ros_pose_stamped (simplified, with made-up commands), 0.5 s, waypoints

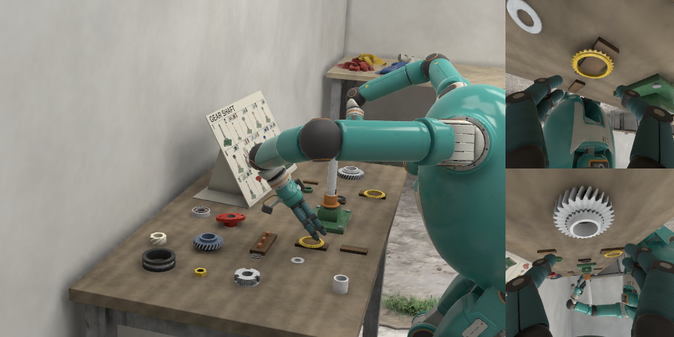R 394 -421 74, -12 69 -71, -99 -10 7, 100, tips 0 -59 146, 12 58 146, -12 58 147. L 389 180 55, -56 -19 -80, 45 -89 -11, 79, tips 0 49 145, 12 -47 147, -12 -48 147. Camera 60 1807 766, 28 -91 -32, -95 -31 3
right_pose: {position: {x: 0.3936, y: -0.4211, z: 0.0738}, orientation: {x: -0.675, y: 0.631, z: 0.304, w: 0.230}}
right_gripper: {position: 0.0999}
right_thumb: {thumb_x: 0.0000, thumb_y: -0.0593, thumb_z: 0.1458}
right_index: {index_x: 0.0115, index_y: 0.0580, index_z: 0.1465}
right_middle: {middle_x: -0.0115, middle_y: 0.0575, middle_z: 0.1467}
left_pose: {position: {x: 0.3893, y: 0.1801, z: 0.0551}, orientation: {x: 0.920, y: 0.237, z: -0.312, w: 0.023}}
left_gripper: {position: 0.0790}
left_thumb: {thumb_x: 0.0000, thumb_y: 0.0486, thumb_z: 0.1454}
left_index: {index_x: 0.0115, index_y: -0.0474, index_z: 0.1468}
left_middle: {middle_x: -0.0115, middle_y: -0.0476, middle_z: 0.1467}

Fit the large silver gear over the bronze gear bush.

right_pose: {position: {x: 0.3934, y: -0.4300, z: 0.0544}, orientation: {x: -0.676, y: 0.631, z: 0.304, w: 0.228}}
right_gripper: {position: 0.1003}
right_thumb: {thumb_x: 0.0000, thumb_y: -0.0595, thumb_z: 0.1457}
right_index: {index_x: 0.0115, index_y: 0.0581, index_z: 0.1468}
right_middle: {middle_x: -0.0115, middle_y: 0.0579, middle_z: 0.1467}
left_pose: {position: {x: 0.3895, y: 0.1804, z: 0.0552}, orientation: {x: 0.920, y: 0.237, z: -0.312, w: 0.023}}
left_gripper: {position: 0.0791}
left_thumb: {thumb_x: 0.0000, thumb_y: 0.0488, thumb_z: 0.1454}
left_index: {index_x: 0.0115, index_y: -0.0477, index_z: 0.1468}
left_middle: {middle_x: -0.0115, middle_y: -0.0474, middle_z: 0.1465}
